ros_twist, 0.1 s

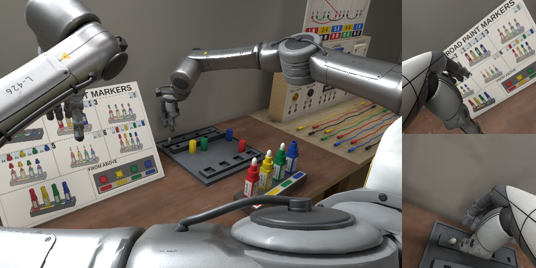R 868 -147 85, -1 0 -100, 98 -22 -1, 22, tips 15 31 134, 26 70 135, 7 70 135, -11 44 71. L 635 229 274, 0 0 -100, -100 0 0, 104, tips 9 10 133, 25 -112 135, 7 -113 135, -11 -113 131. Base. Camera 41 371 530, 70 -56 -44, -61 -79 3

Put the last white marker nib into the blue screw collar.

right_twist: {linear: {x: 0.000, y: -0.001, z: -0.008}, angular: {x: 0.00, y: 0.00, z: 0.00}}
right_gripper: {position: 0.022}
right_thumb: {thumb_x: 0.000, thumb_y: 0.000, thumb_z: 0.000}
right_index: {index_x: 0.000, index_y: 0.000, index_z: 0.000}
right_middle: {middle_x: 0.000, middle_y: 0.000, middle_z: 0.000}
right_ring: {ring_x: 0.000, ring_y: 0.000, ring_z: 0.000}
left_twist: {linear: {x: -0.003, y: -0.001, z: 0.002}, angular: {x: 0.00, y: 0.00, z: 0.00}}
left_gripper: {position: 0.104}
left_thumb: {thumb_x: 0.000, thumb_y: 0.000, thumb_z: 0.000}
left_index: {index_x: 0.000, index_y: 0.000, index_z: 0.000}
left_middle: {middle_x: 0.000, middle_y: 0.000, middle_z: 0.000}
left_ring: {ring_x: 0.000, ring_y: 0.000, ring_z: 0.000}
cmd_vel: {linear: {x: 0.000, y: 0.000}, angular: {z: 0.00}}
